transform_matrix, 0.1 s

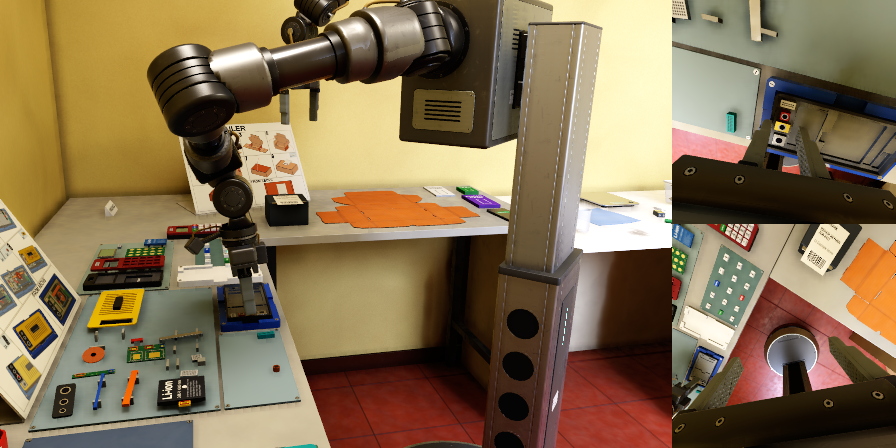R 526 -43 335, 0 0 -100, 0 -100 0, 110. L 313 406 33, -13 -2 -99, 72 -69 -8, 32. Base. Camera -372 1175 476, 52 -81 -27, -84 -54 2
right matrix: 1.000 0.000 -0.001 0.526 0.000 -1.000 -0.001 -0.043 -0.001 0.001 -1.000 0.335; gripper: 0.110
left matrix: 0.684 0.717 -0.134 0.313 0.722 -0.692 -0.020 0.406 -0.107 -0.083 -0.991 0.033; gripper: 0.032
base: 0.000 0.000 0.000

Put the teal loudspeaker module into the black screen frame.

right matrix: 1.000 0.000 0.000 0.525 0.000 -1.000 -0.001 -0.043 0.000 0.001 -1.000 0.335
left matrix: 0.690 0.722 -0.056 0.311 0.722 -0.692 -0.013 0.406 -0.048 -0.032 -0.998 0.037
